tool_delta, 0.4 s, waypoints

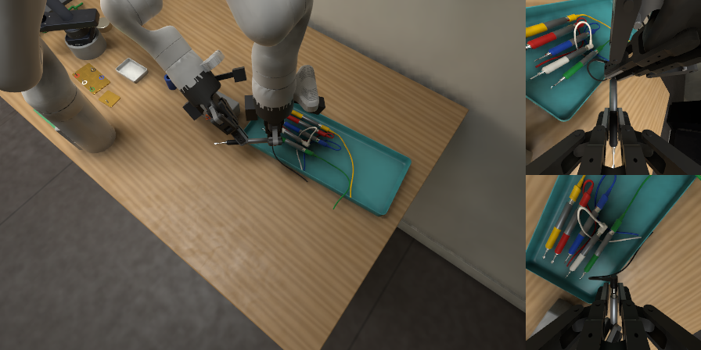R 11 554 339, 0 100 0, 6 0 -100, 13. L -66 559 346, 57 66 -48, 5 -62 -79, 11. Camera 654, -2 92 40, 100 2 0

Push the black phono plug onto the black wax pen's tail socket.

R502499499500492500511 L502500500500500500489
